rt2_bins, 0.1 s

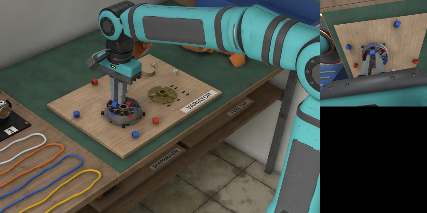R 594 -23 83, 0 0 -100, 100 7 0, 13. Camera -175 846 893, 48 -66 -58, -78 -63 7

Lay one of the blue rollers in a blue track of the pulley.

0 128 128 124 128 128 128 255
